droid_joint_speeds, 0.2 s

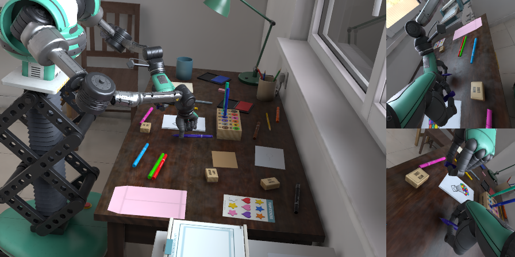R joints 62 32 -75 78 84 -58 -53, 506 -59 14, 5 -11 -99, 3 99 -11, 0, tips 18 36 105, 19 56 107, 7 45 62, -10 43 56, -22 42 51. L joints 36 42 -53 119 46 -63 4, 410 39 78, 1 1 -100, -57 82 0, 1, tips 17 -36 106, 18 -58 107, 7 -46 62, -10 -43 56, -22 -41 51. Torso joints 261. Base. Camera 570 -1510 780, -2 90 -44, 100 6 8

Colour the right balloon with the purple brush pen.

[0.20, -0.23, -0.25, 0.18, -0.98, 0.17, 1.03, 1.00, 0.000, 0.000, 0.000, 0.000, 0.000, 0.000, 0.000, 0.000, 0.000, 0.000, 0.000, 0.000, 0.000, 0.000, 0.000, -0.26, 0.36, 0.28, 0.30, -0.29, -0.02, 0.67, 1.00, 0.000, 0.000, 0.000, 0.000, 0.000, 0.000, 0.000, 0.000, 0.000, 0.000, 0.000, 0.000, 0.000, 0.000, 0.000, 0.000, 0.000, 0.000, 0.00]
